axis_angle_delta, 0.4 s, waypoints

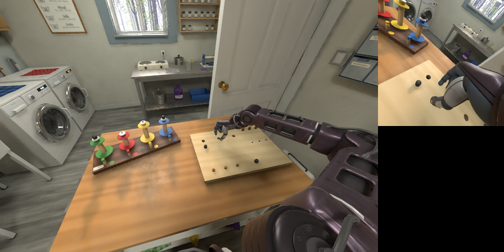R 426 -413 115, 2 18 -98, 100 -7 0, 16, tips 12 19 105, 13 60 105, 5 36 62, -8 34 55, -18 33 50. Base. Head -32 39. Camera 122 -49 550, 65 -41 -63, -53 -85 0

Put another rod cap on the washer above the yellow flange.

position: -12.2 -8.7 -3.7; rotation: 0.16 0.98 0.14 0.2; gripper: 1.6; thumb: 0.0 0.0 0.0; index: 0.0 0.0 0.0; middle: 0.0 0.0 0.0; little: -0.1 0.0 -0.1
base: 0.0 0.0 0.0
head: 0.1 0.0
